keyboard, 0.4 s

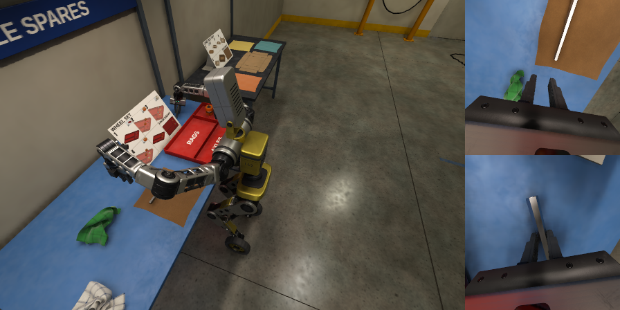R -421 987 1359, -22 98 0, -98 -22 -4, 18. L -482 802 579, 0 100 0, 94 0 -35, 25. Base. Camera 1005, 0 74 68, 100 0 0

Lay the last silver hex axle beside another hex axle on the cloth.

R> d20 r48 s10 x18
